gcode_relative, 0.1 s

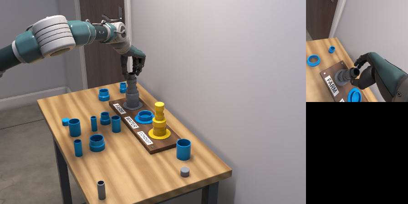R 669 -195 159, -1 0 -100, 97 26 -1, 39, tips 15 20 124, 24 74 126, 6 73 126, -10 42 59, -22 40 53. Base. Camera -140 -1386 796, 54 70 -47, 79 -61 -1

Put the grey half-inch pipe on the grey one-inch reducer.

G91 G1 X-0.9 Y-0.9 Z7.1 A0.0 B0.0 C0.0 S42.2
M100 (thumb) -0.1 1.3 0.0
M100 (index) 0.0 -1.7 0.0
M100 (little) -0.8 1.1 -0.9
